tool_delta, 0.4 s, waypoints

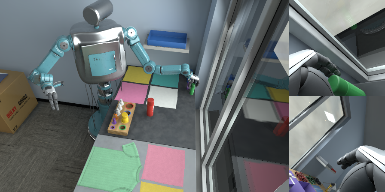R -464 810 770, 33 67 -67, 30 -74 -60, 96, tips 15 -12 123, 21 106 124, 4 106 125. L 441 1105 1327, 0 100 1, -93 1 -36, 52, tips 15 -14 125, 21 -80 125, 4 -80 126. Base. Camera 1193, 1 68 73, 100 -2 0

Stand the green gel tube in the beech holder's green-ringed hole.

Rt500500500i500500500 L500500506500500500497t500497500i500503500m500503500 B500500500
